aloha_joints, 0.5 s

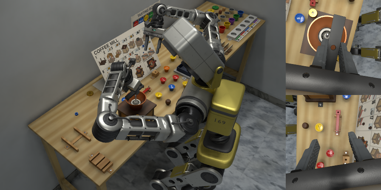R joints 114 71 -92 107 -55 90 -48, 381 -251 265, 0 45 -89, 100 0 0, 57. L joints 116 41 -97 117 -55 67 -32, 341 41 235, -10 -44 -90, -97 22 0, 22. Torso joints 320. Base. Camera -89 894 1140, 30 -65 -70, -91 -41 0
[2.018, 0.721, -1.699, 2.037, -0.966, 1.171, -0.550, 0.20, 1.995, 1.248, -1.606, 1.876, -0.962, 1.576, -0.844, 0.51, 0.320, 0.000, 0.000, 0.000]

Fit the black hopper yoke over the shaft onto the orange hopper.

[1.992, 0.717, -1.704, 2.054, -0.980, 1.156, -0.573, 0.00, 1.995, 1.248, -1.606, 1.876, -0.962, 1.576, -0.844, 0.51, 0.320, 0.000, 0.000, 0.000]
